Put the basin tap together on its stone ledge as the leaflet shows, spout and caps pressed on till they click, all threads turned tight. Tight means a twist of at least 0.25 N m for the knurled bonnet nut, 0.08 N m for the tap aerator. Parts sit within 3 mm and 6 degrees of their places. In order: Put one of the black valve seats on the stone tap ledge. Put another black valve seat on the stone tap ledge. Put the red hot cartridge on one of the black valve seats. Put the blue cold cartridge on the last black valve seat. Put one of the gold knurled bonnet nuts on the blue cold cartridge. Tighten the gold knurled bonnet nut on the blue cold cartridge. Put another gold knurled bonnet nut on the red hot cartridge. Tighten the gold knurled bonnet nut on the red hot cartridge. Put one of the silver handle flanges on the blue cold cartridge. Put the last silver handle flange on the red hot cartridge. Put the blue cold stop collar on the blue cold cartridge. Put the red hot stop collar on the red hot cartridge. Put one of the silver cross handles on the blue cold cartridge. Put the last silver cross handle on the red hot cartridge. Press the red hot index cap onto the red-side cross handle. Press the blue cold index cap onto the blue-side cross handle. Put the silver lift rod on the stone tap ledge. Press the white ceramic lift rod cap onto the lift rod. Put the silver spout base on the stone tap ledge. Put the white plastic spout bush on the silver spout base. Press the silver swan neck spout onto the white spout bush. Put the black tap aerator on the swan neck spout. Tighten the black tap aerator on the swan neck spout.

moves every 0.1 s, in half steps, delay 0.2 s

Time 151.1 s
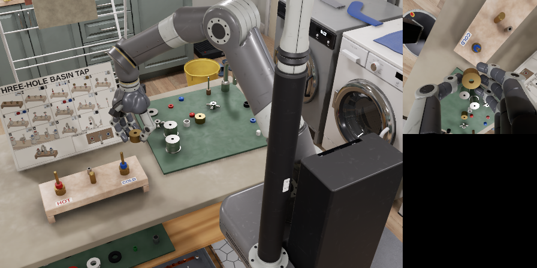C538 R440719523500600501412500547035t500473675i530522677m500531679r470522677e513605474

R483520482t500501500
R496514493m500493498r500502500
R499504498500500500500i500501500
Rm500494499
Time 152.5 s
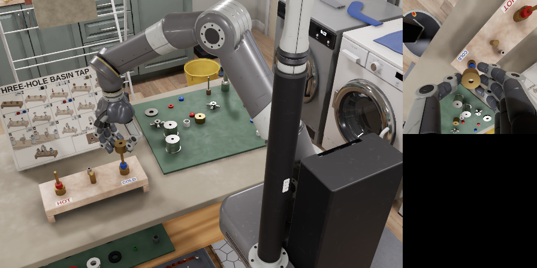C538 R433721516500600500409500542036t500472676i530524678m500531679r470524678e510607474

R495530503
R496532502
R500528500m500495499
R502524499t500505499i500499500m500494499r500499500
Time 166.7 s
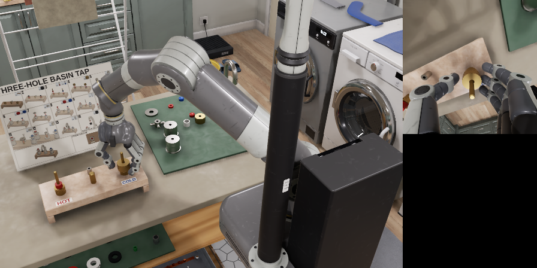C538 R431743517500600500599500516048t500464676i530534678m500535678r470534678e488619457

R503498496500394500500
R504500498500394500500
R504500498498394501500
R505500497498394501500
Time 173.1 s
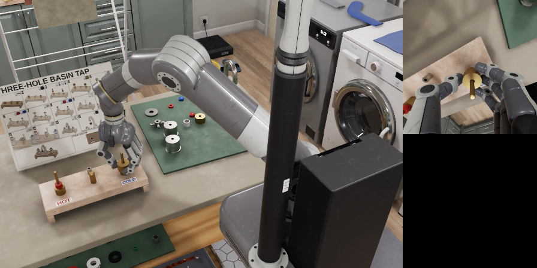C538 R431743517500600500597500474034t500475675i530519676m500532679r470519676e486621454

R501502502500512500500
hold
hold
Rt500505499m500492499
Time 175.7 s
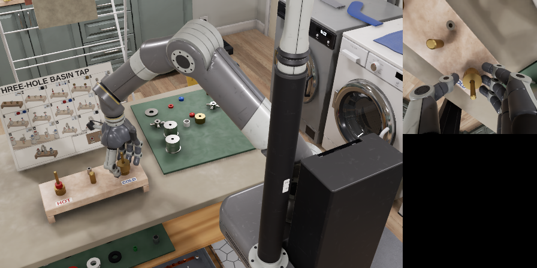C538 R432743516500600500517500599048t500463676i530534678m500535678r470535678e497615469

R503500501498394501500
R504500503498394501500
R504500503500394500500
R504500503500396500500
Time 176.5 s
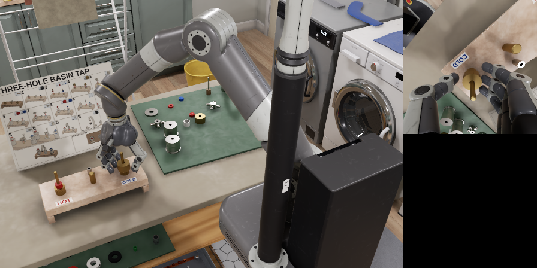C538 R433743517500600500401500511048t500463676i530534678m500535678r470535678e505614483

R499500503500394500500
R498500505500394500500
R497500504500396500500
R496500502500396500500
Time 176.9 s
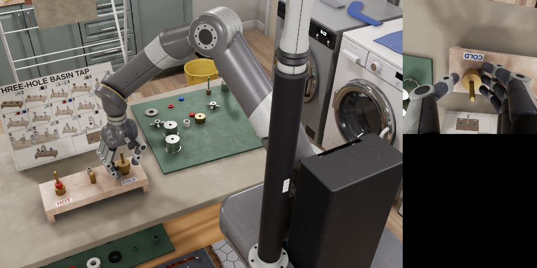C538 R433743517500600500425500434048t500463676i530534678m500535678r470535678e508616489

R496500500500394500500
R497500499500394500500e509508520
R498500501500394500500
R497500499500404500500t500508500i500491500m500491500r500492500
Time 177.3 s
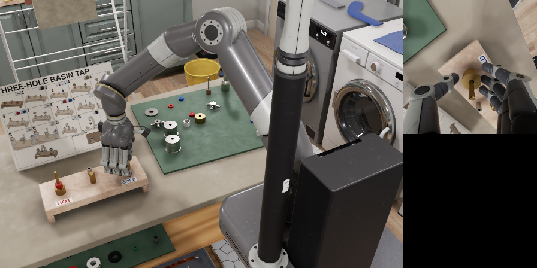C538 R432743518500600500496500400048t500463676i530534678m500535678r470535678e511618495

R497500499500422500500t500512500i500488500m500488500r500488500
R497500499500448500500t500512500i500488500m500492500r500488500
R498500501500478500500t500501499i500501499m500498498r500501499
Rt500508496i500499498m500493497r500500498
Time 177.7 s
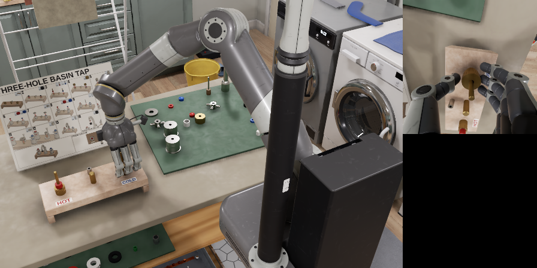C538 R431743517500600500559500419037t500471676i530526678m500531679r470527678e512620499

Rt500519491i500493496m500485495r500494497
Rt500526488i500488495m500481494r500488496
Rt500524490i500490497
Rt500525489i500491498m500476493r500491497
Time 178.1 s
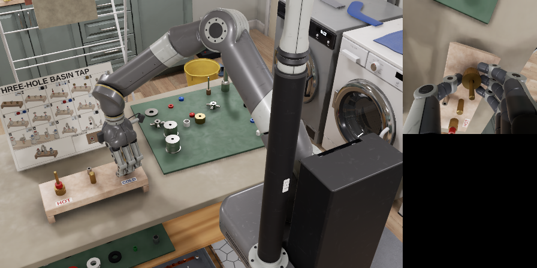C538 R431743518500600500563500423034t500474674i530520675m500532678r470522676e512620500

R504496498t500524490m500474493r500494499
Rt500525490m500472493
R504496498503514501500i500498500m500471492
R505498497503540501500t500526489m500470491r500498500
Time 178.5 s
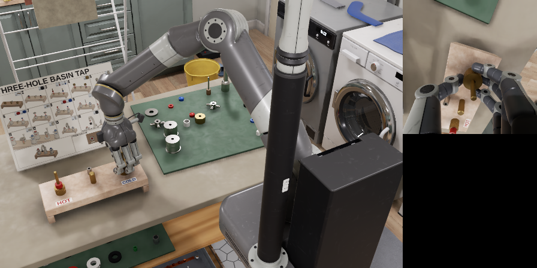C538 R431743518500600499563499423033t500477674i530510673m500533678r470511673e512620500

R506498499500568500500i500498500m500469491
R508498498500592500500t500525489i500499500
R507498496502604499500t500523490m500470491r500500501
R508498494502608499500t500522491i500501501m500471492r500501501
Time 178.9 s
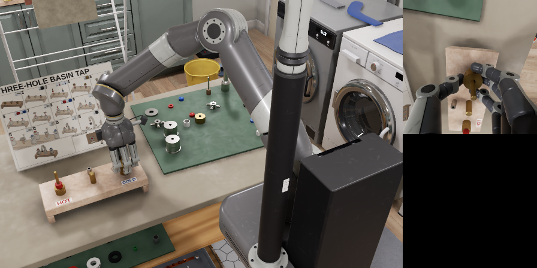C538 R431743518500600499530499405033t500477674i530509673m500534679r470509673e511619497

R506498494501608502500t500521492r500502501
R505498493501608502500t500520492i500502501m500472493
R504498491502608499500t500519493m500473493r500502501
R502500492501608497500t500518493m500474493r500502501
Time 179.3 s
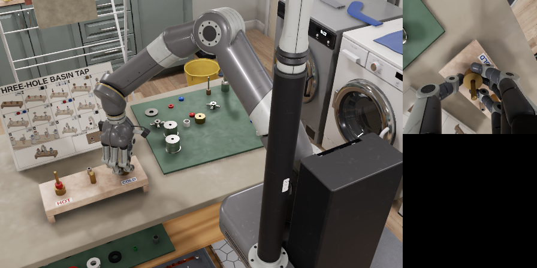C538 R433743518499600500451499413033t500477675i530510674m500533679r470510674e508616491

R502500492500608500500t500517493i500502500m500475493
R500500491500608500500t500516494i500502501m500476494r500502501
R498500492500608500500i500502501
R498500492500608500500t500515495
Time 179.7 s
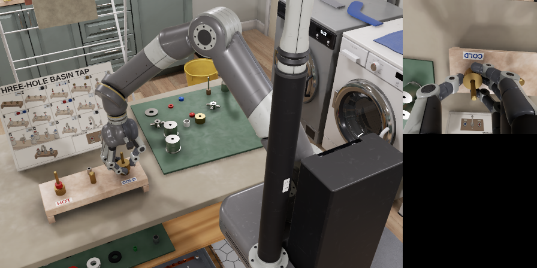C538 R433743517500600500403500477033t500476675i530511674m500533679r470512675e505615484

R496500493499608498500i500501500m500477494r500502500
R494500494499608498500t500515495
R494500494500608500500
R495500496500608500500
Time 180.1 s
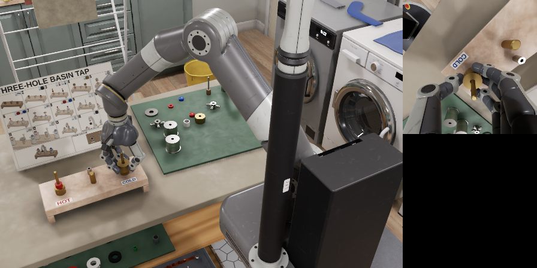C538 R433743516500600500417500555034t500476675i530512675m500533679r470514675e501614478

R494500497500608500500
R493500499500608500500
R493500499500608500500
R494500501500608500500
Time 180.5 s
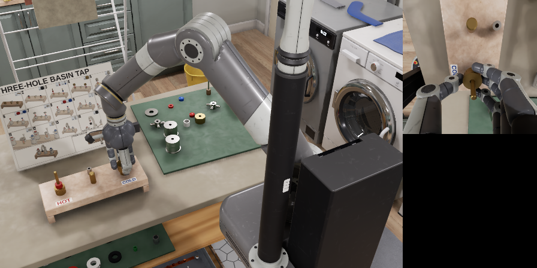C538 R433743516500600500484500599034t500476675i530512675m500533679r470515675e497615471

R495500503500606500500e474510464
R495500503500606500500
R497500504500608500500
R498500505500608500500
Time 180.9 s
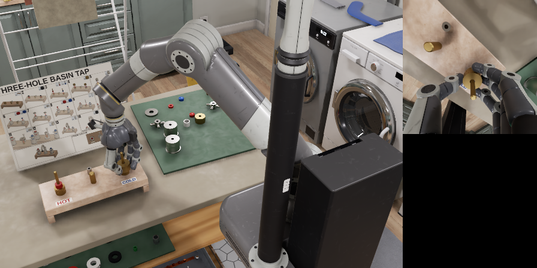C538 R431743516500600500561500579034t500476675i530512675m500533679r470515675e492617463

R498500505500606500500
R500500504500606500500t500514495i500501501m500479495
R502500504500598500500
R504500507500582500500
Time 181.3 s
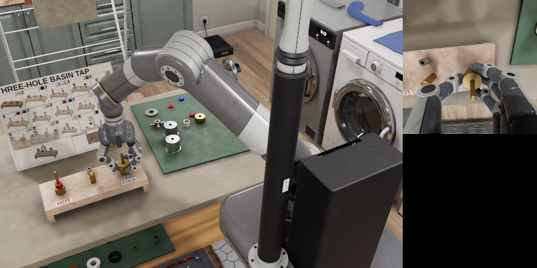C538 R431743516500600500598500520034t500476676i530512675m500533679r470515675e489619458

R504500503500554500500t500513495m500478494
R503500501502524499500i500501500m500479494r500501500
Rm500478494
hold
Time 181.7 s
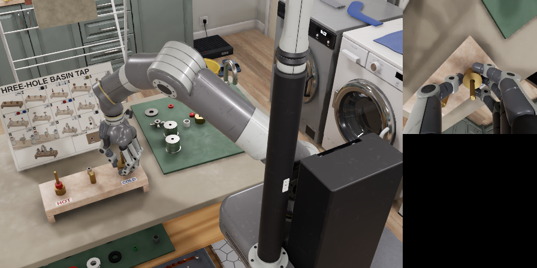C538 R431743517500600500591500459034t500475676i530513675m500533680r470515675e485622452

hold
R505500504500520500500
R505500504500536500500
R505500504500526500500
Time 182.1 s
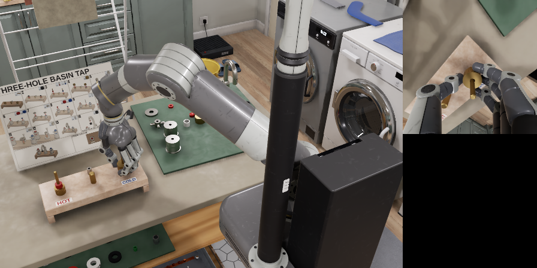C538 R431743517500600500588500453034t500475676i530513675m500533680r470516675e484622452

Rt500515495i500499500r500499500
Rt500516495m500477494r500498500
hold
R503500501500504500500
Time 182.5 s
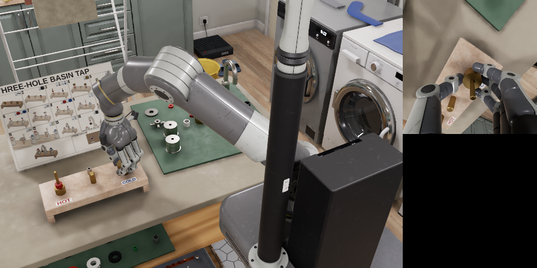C538 R431743517500600500582500443034t500475676i530513675m500533680r470515675e483623451

R503500501500520500500
R503500501500534500500t500513495m500478494
R502500499500524500500t500512496i500501501m500480495r500501501
Rt500511496m500481495
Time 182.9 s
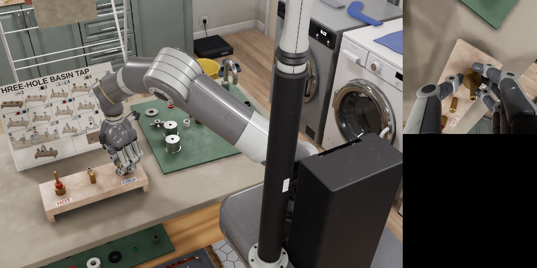C538 R431743518500600500574500433034t500476676i530512675m500533680r470514675e483624450

Ri500502500m500479494r500502500
R502500499500502500500t500510497i500501500m500480495r500501500
hold
Rt500508497m500485496
Rt500503499m500495499
Rt500499500m500501500
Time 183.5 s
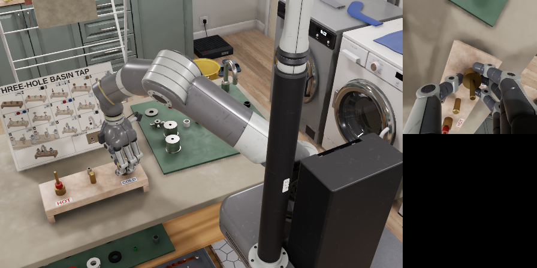C538 R431743517500600500572500430035t500474676i530514676m500532680r470516676e482624449

Rt500498500i500502500m500503500r500502500
Rt500497500i500504500m500504500r500504500
Rt500496500i500505500m500504500r500505500
Rt500489500i500516502m500507499r500515502
Rt500491500i500516502m500503499r500515502
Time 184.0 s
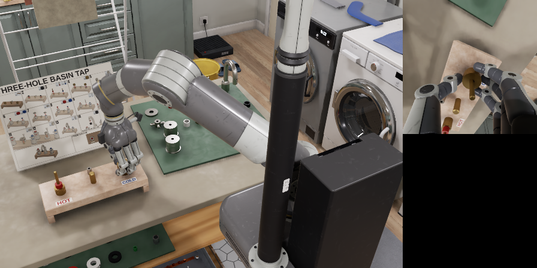C538 R431743517500600500571500430042t500471676i530517676m500536680r470519676e482624449

Rt500494500i500513502m500498499
Ri500507501m500496499r500506501
Rm500496499
Rr500502500
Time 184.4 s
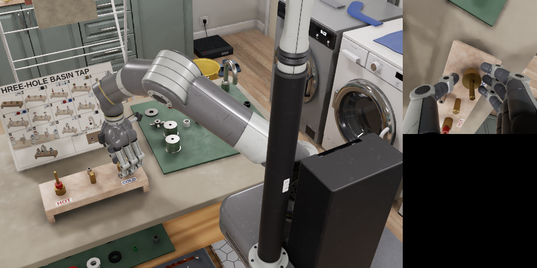C538 R431743517500600500571500430051t500463676i530533678m500537679r470533678e482624449

Ri500501500
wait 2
R501484502
R504466503t500498500i500502500m500501500r500502500
R514448506500498500500
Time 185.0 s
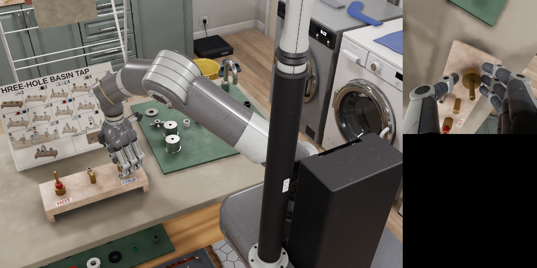C538 R431742518500600500571500430049t500463676i530535678m500536678r470535678e483624449

R532444513500496500500r500501500
R559462530500490500500
R581488546500486500500
R589506557500484500500
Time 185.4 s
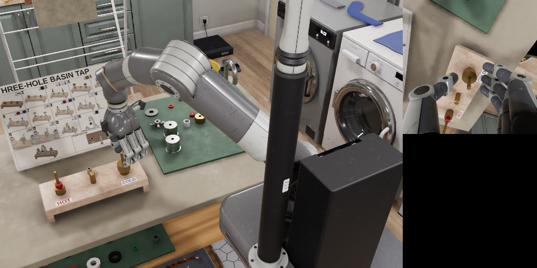C538 R438732521500600500574500433052t500461676i530536678m500536678r470536678e490617450

R588512560499484498500
R586516563499484498500
R581516568500484500500
R580516573500484500500
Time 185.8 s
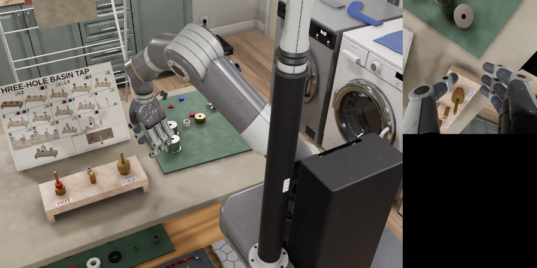C538 R458734535500600500582500443052t500461676i530536678m500536678r470536678e495613459

R573516577500484500500
R568516582500482500500
R564516586502482499500
R559516591502484499500
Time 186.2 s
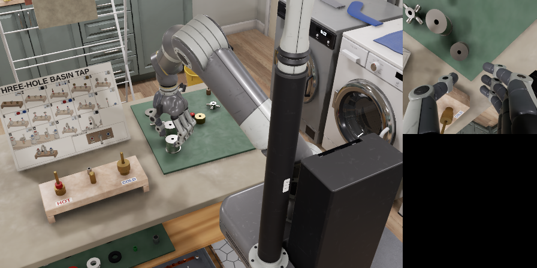C538 R474738552500600499589500454052t500461676i530536678m500536678r470536678e498615473

R551516593500484500500
R546518596501484502500
R541518598501484502500
R535516599503484501500
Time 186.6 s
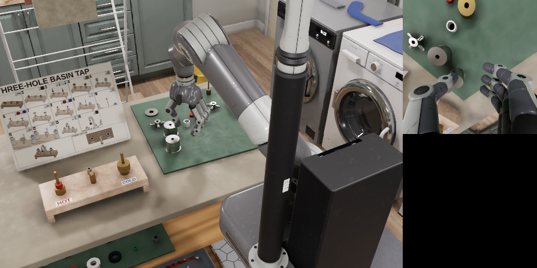C538 R485742573500600499594500466052t500461676i530536678m500536678r470536678e500622489

R529518602503484501500
R525520598501484502500
R519522592501486502500
R511524567503490501500
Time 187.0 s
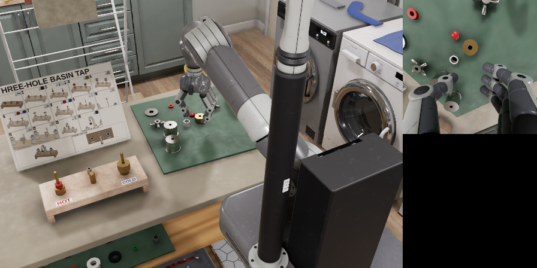C538 R492746595500600499598500478052t500461676i530536678m500536678r470536678e503634507

R504522538
R499512514503498501500
hold
R500498500
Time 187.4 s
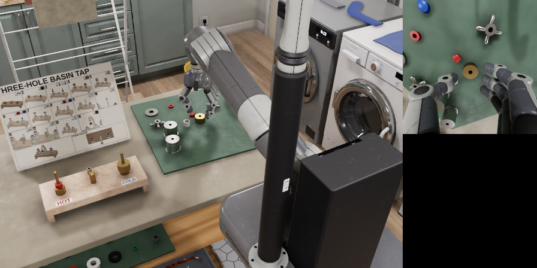C538 R494750605500600499599500483052t500461676i530536678m500536678r470536678e505643515

hold
hold
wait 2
R500510500
R500522500
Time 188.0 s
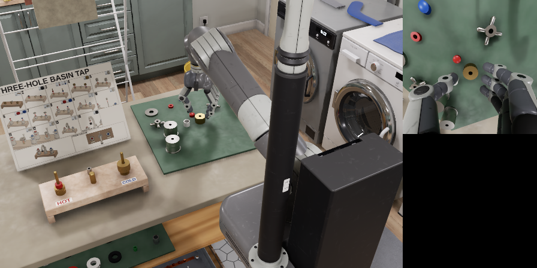C538 R494750605500600500599500483052t500461676i530536678m500536678r470536678e505642515

R500534500
R500538500
R499534498
R500524500
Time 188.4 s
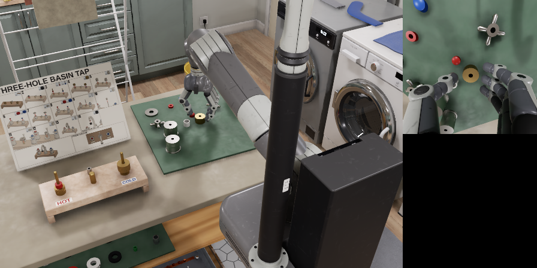C538 R494755605500600500599500483052t500461676i530536678m500536678r470536678e504645516

hold
R502502499
Rt500505500i500496500m500496500r500496500
Rt500506500i500490500m500490500r500490500
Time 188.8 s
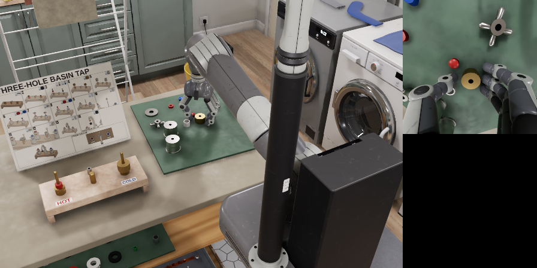C538 R494760605500600500599500483052t500461676i530536678m500536678r470536678e504647517

Ri500495500m500495500r500495500
Rt500506500i500495500m500495500r500495500
Rt500506500i500496500m500500499r500496500
Rt500508498i500496499m500495499r500496499
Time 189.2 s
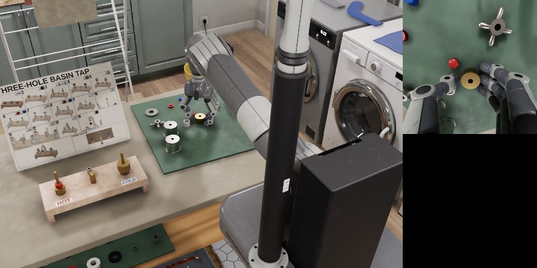C538 R494760605500600500599500483041t500466676i530530678m500531678r470530678e504647517

Rt500515495i500492498m500490498r500493498
Ri500494498m500490498
R500500500t500513496i500493499m500487498r500494499
Rt500510497i500497500m500486497
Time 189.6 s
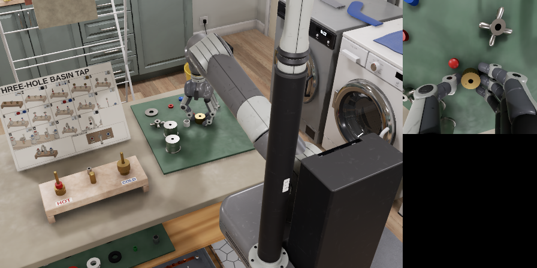C538 R494760605500600500599500483035t500473675i530524677m500531678r470524677e504647517

Rt500508498m500488498r500498500
Rt500506499i500501501m500489498r500501501
Rt500504499i500502500m500490498r500502501
R500498500t500501500i500503501m500492499r500504501
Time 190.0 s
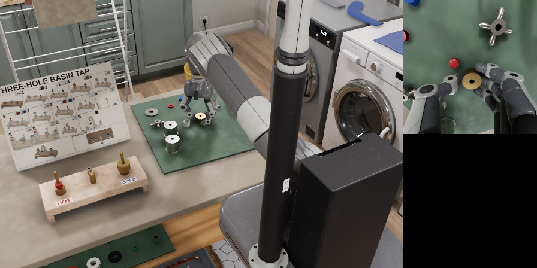C538 R493760605500600500599500483035t500473675i530520677m500532679r470520676e504647517

R495486496t500501500i500503501
R487468489t500501500i500503501m500493499r500503501
R471448470t500501500
R454436452i500502500r500502500
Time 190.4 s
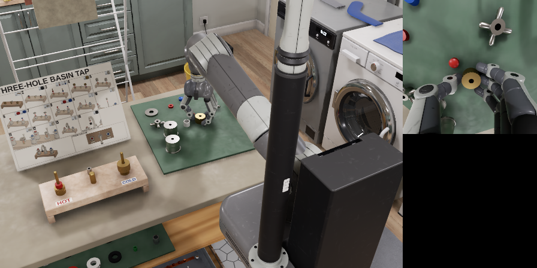C538 R493758604500600500599500483037t500471676i530523678m500531679r470523677e504645515

R436440439500498500500t500501499m500495498
R428452432r500501500
R425464427499498498500t500503499
R424472425t500506499i500499500m500494499r500498500
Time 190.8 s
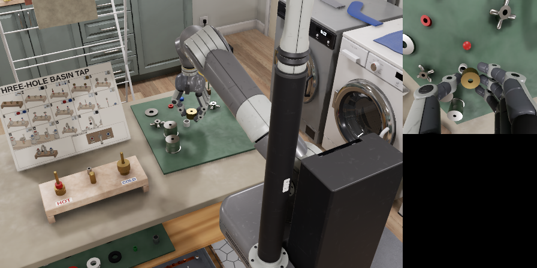C538 R482745593499600501599501484037t500469676i530525678m500530679r470525677e499634503

R423476423497498499500t500510497i500497499m500493498r500497499
R423476423t500511497i500496499m500491498r500496499
R423476423498498501500t500509497
R421478424500498500500t500506498i500499500m500491498r500499500
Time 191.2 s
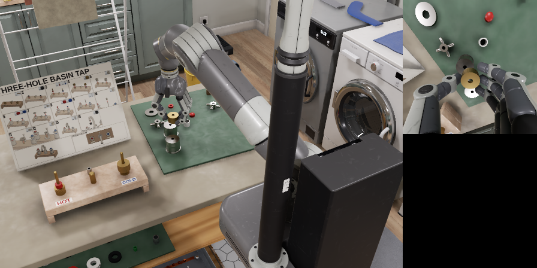C538 R465739576500600500599500485036t500471676i530523677m500530679r470523677e494628490

R424478425500498500500t500504499i500501500m500491498r500501500
R423478423t500503499m500492498
R424478425499498498500t500502500i500502501r500502501
R421478424499496498500
